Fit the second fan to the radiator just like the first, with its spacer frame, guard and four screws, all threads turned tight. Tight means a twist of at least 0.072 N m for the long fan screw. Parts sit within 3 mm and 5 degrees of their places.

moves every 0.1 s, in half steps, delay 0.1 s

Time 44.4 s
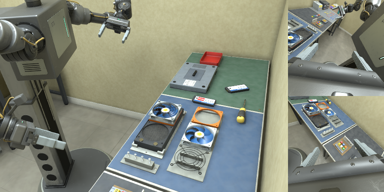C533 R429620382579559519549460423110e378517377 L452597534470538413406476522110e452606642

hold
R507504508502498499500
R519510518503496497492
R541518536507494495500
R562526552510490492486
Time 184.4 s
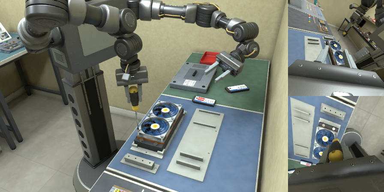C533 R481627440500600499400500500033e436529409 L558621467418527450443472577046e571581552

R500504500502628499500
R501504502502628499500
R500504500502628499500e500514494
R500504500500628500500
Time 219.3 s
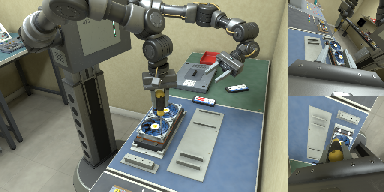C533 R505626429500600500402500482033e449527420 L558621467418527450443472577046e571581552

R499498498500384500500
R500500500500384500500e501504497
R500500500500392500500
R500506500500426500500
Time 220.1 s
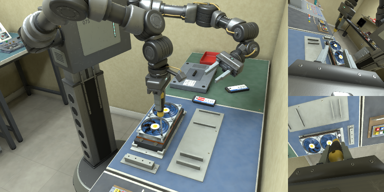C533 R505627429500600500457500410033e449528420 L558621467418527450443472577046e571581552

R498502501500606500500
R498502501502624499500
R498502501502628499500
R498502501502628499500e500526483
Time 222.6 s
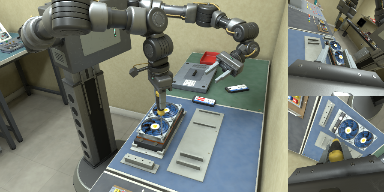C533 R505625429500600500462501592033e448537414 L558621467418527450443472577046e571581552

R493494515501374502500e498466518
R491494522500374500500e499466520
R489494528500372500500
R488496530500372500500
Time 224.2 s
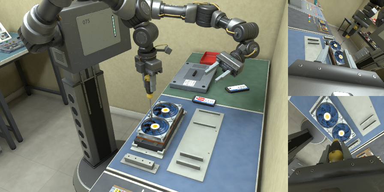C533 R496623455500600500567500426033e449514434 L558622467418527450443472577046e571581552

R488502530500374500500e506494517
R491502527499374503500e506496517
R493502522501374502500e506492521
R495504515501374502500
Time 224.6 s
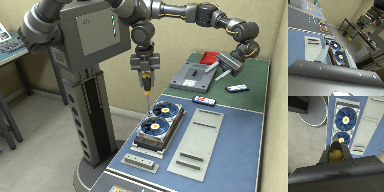C533 R493624462500600500600500504033e451512439 L558621467418527450443472577046e571581552

R495504510500380500500
R498504505500422500500
R499502503500466500500
hold
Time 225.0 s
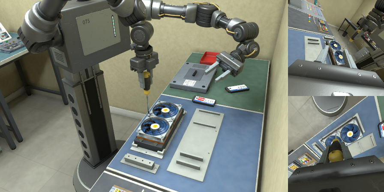C533 R493625464500600500570500572033e451510443 L558621467418527450443472577046e571581552

hold
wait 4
R500500500
R500504500
R500508500
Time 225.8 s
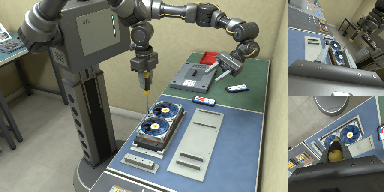C533 R493625464500600500568500574033e452510443 L558622467418527450443472577046e571581552

R500510500500508500500
R500506500500548500500e503522473
R500502500500590500500
R499502498502616499500
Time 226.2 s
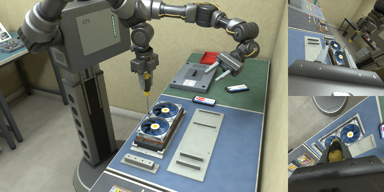C533 R493626464500600499576500565033e452512441 L558621467418527450443472577046e571581552

R499502498502622499500
R499502498499624498500
R500502500500622500500e502516482
R499502498500622500500
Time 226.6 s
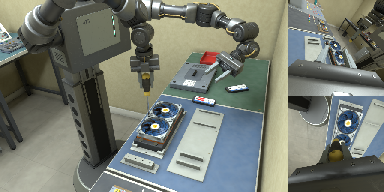C533 R493626464500600500599500490033e452517435 L558621467418527450443472577046e571581552

R497504499500622500500
R497504499499622498500e501516485
R497502499499622498500
R499502498500622500500
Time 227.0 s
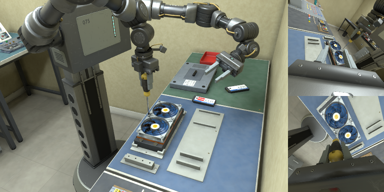C533 R493626464500600500559500419033e453520432 L558622467418527450443472577046e571581552

R500502500500624500500e503516486
R498502501500624500500
R498502501500622500500
R498502501500622500500e502516487
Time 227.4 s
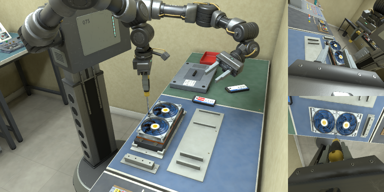C533 R493626464500600500479500402033e453523429 L558621467418527450443472577046e571581552

R497502499500622500500
R498502501500620500500
R498502501500620500500e502516489
R500502500500622500500
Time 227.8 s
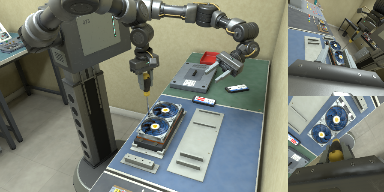C533 R493626464500600500413500450033e453526426 L558622467418527450443472577046e571581552

R500502500500624500500
R498502501500622500500e504516492
R498502501500622500500
R498502501500622500500
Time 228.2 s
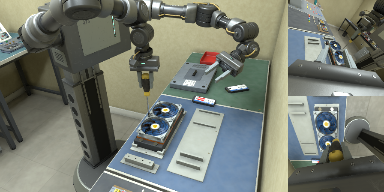C533 R493626464500600499405500532033e454530424 L558621467418527450443472577046e571581552

R500502500500620500500e503508497
R500502500502620499500e499502498
R500502500502614499500
R500502500500574500500
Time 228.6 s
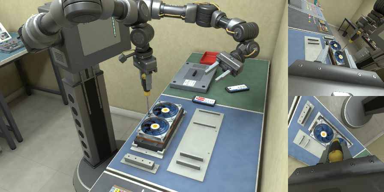C533 R493627464500600500461500592033e454531423 L558621467418527450443472577046e571581552

R500502500500530500500
R498502501500506500500
hold
hold
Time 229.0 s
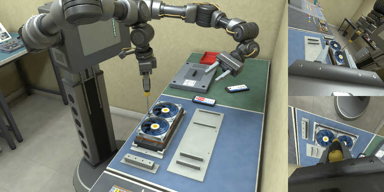C533 R493627464500600500493500600033e454533423 L558621467418527450443472577046e571581552

R500496500
R500492500501492502500
R500492500501452502500
R498496501500408500500e496482508
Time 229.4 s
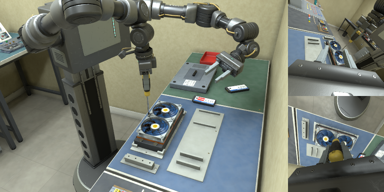C533 R493626464500600500492500600033e454532423 L558622467418527450443472577046e571581552

R498498501500382500500
R498498501500376500500
R500500500500372500500e498482511
R499500498500374500500
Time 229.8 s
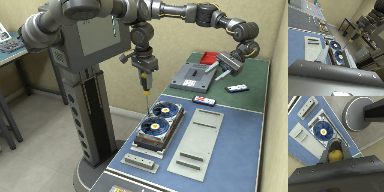C533 R492625464500600500428500570033e453529424 L558621467418527450443472577046e571581552

R499498498498376501500
R499498498498374501500e498482513
R500498500500372500500
R500500500500374500500e497480514
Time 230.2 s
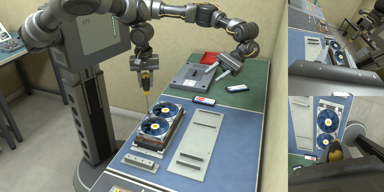C533 R492626464500600500401500490033e453526426 L558621467418527450443472577046e571581552

R500500500500374500500
R500498500500374500500
R500498500500374500500e497482516
R500500500498374501500
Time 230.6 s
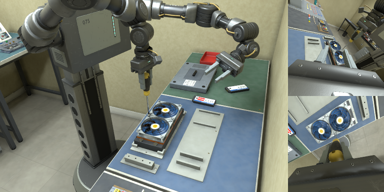C533 R493625464500600500444500417033e452522429 L558622467418527450443472577046e571581552

R500498500498374501500
R500500500501376502500
R502498499501374502500e500482517
R502500499500374500500
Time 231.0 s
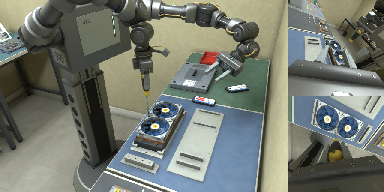C533 R493626464500600499527500404033e452519432 L558621467418527450443472577046e571581552

R500498500500374500500
R498500501500374500500e499484520
R499498503500372500500
R498500501500382500500
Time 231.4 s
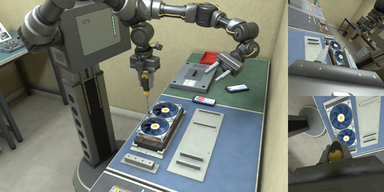C533 R493626464500600500591500458033e452516436 L558622467418527450443472577046e571581552

R500504500501422502500
R500510500501476502500
R500508500500542500500
R500502500500592500500e501510491
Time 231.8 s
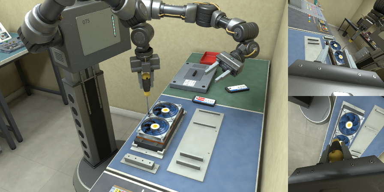C533 R493626464500600500599500512033e452515438 L558621467418527450443472577046e571581552

R499502498500620500500
R499502498500628500500
R497502499499628498500
R497502499499630498500e502516482
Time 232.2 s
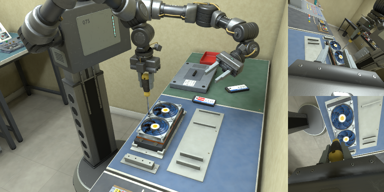C533 R493627464500600500583500445033e453517435 L558621467418527450443472577046e571581552

R497502499500628500500
R499502498500628500500
R497502499500626500500e502516487
R497502499500626500500
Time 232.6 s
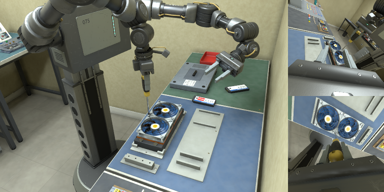C533 R493627464500600500510500401033e453521431 L558621467418527450443472577046e571581552

R498502501500626500500
R498502501500628500500e503518486
R498502501500628500500
R498502501502626499500
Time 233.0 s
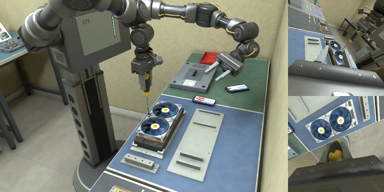C533 R493627464500600499431500428033e453524428 L558621467418527450443472577046e571581552

R498502501502626499500e502518487
R500502500502626499500
R500502500500628500500
R500502500500628500500e502520489
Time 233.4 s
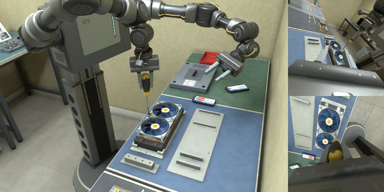C533 R493627464500600500400500505033e453527426 L558621467418527450443472577046e571581552

R498502501502628499500
R498502501502628499500
R500502500502628499500e503518490
R500502500502620499500
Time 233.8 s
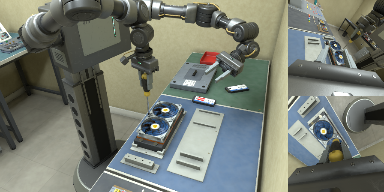C533 R493627464500600499440501580033e454531424 L558621467418527450443472577046e571581552

R500502500500580500500
R500502500500532500500
hold
hold
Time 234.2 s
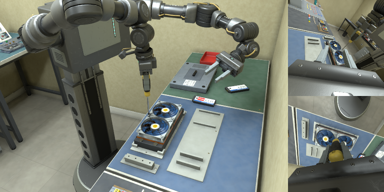C533 R493627464500600499493501600033e454533423 L558621467418527450443472577046e571581552

R498498501500502500500
R498492501500494500500
R498492501500454500500
R500494500501408502500e496482508
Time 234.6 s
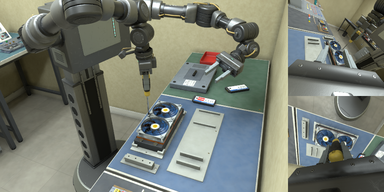C533 R493626464500600500489500599033e454532423 L558622467418527450443472577046e571581552

R498498501501380502500
R499500498500376500500
R499500498500372500500e497482510
R499500498500374500500
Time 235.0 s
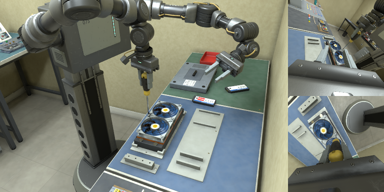C533 R493626464500600500421500561033e453530424 L558621467418527450443472577046e571581552

R500498500498374501500
R498500501500376500500e497480514
R500498500500376500500
R499498498500376500500
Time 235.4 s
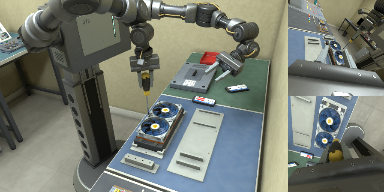C533 R492626464500600500402500479033e453526426 L558622467418527450443472577046e571581552

R500498500500372500500
R500500500500374500500e499482515
R500500500500372500500
R500498500500374500500
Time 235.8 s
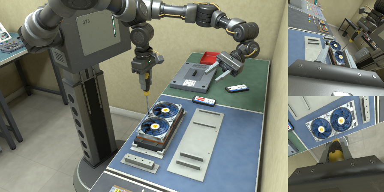C533 R493626464500600500453500412033e453523429 L558621467418527450443472577046e571581552

R500498500500374500500e498482518
R499498498498374501500
R500500500500372500500
R501500502500372500500
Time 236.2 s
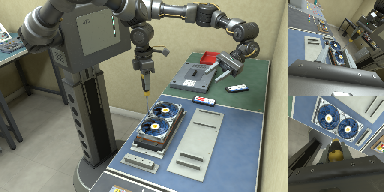C533 R493626464500600499537499407033e452519432 L558622467418527450443472577046e571581552

R501500502500372500500e501484521
R500498500498376501500
R500498500501374502500
R498500501501384502500e501488519
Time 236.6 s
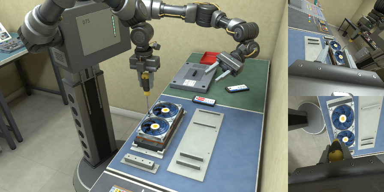C533 R493626464500600499595499469033e452516436 L558621467418527450443472577046e571581552

R500504500500422500500
R500508500500474500500
R500508500500542500500
R499504498500594500500
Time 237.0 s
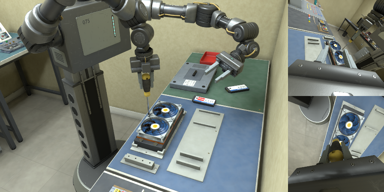C533 R493627464500600500600500509033e452514438 L558621467418527450443472577046e571581552

R499502498500620500500
R499502498500626500500e500516483
R497502499500626500500
R497502499499628498500
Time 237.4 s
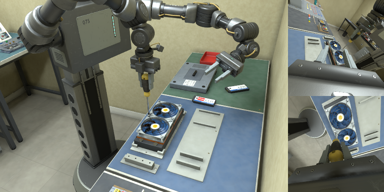C533 R493627464500600500576500436033e453517435 L558622467418527450443472577046e571581552

R497502499499628498500e503516484
R497502499500628500500
R499502498500628500500
R497502499500628500500e503518486
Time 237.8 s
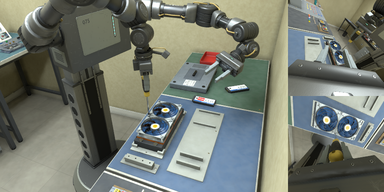C533 R493627464500600500499500400033e453520431 L558621467418527450443472577046e571581552

R497502499500626500500
R498502501500624500500
R498502501500626500500e502518489
R498502501502626499500
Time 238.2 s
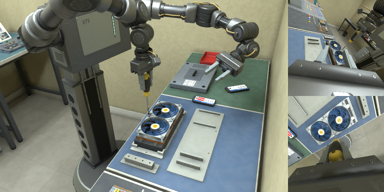C533 R493627464500600499423500436033e453524428 L558621467418527450443472577046e571581552

R498502501502626499500
R498502501500626500500e505518490
R500502500500628500500
R500502500502628499500e503516490
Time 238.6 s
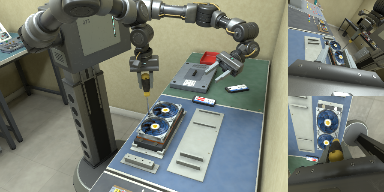C533 R493627464500600499402501517033e453527426 L558621467418527450443472577046e571581552

R500502500502626499500
R500502500502626499500
R500502500500624500500e503518490
R500502500500616500500
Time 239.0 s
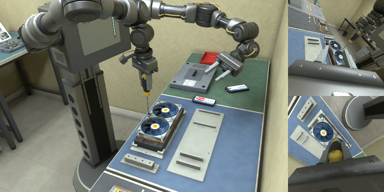C533 R493627464500600500450500587033e454531423 L558621467418527450443472577046e571581552

R500502500500578500500
R498502501500534500500
hold
hold
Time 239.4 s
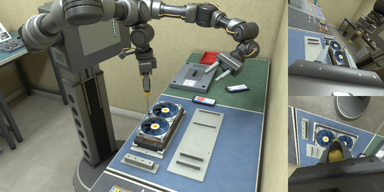C533 R493627464500600499493501600033e454533422 L558621467418527450443472577046e571581552

R500502500
R500500500
R500494500500500500500
R498492501500474500500
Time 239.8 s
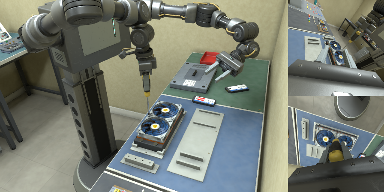C533 R493627464500600500493500600033e454533422 L558622467418527450443472577046e571581552

R498494501500428500500e496484506
R498498501500390500500
R500498500500376500500
R499498498501374502500e498480511
